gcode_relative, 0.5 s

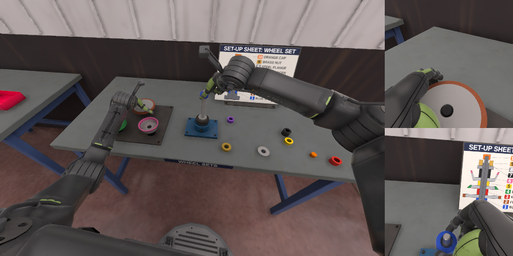R 585 46 1014, 13 51 -85, 97 -24 0, 19, tips 16 23 124, 15 69 125, 6 44 68, -10 41 61, -21 40 55. L 661 377 842, 43 -31 -85, -57 -82 0, 96, tips 15 30 113, 21 -123 112, 4 -124 114, -13 -124 110, -28 -118 91. Base. Camera 101 14 1343, 66 11 -74, 17 -99 0

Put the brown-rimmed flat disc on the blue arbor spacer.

T1 G91 G1 X0.5 Y0.1 Z-77.7 A0.0 B0.0 C0.0 S3.5
